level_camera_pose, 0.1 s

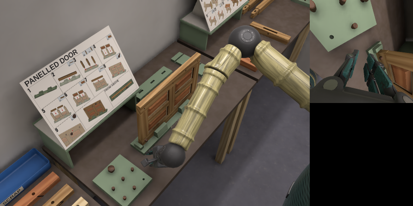R -6 1123 690, -30 84 46, -4 -50 87, 26. Camera 1187, 0 75 66, 100 0 0
R498781422470584546496450587026

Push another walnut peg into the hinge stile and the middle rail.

R496778416475580554462440571026
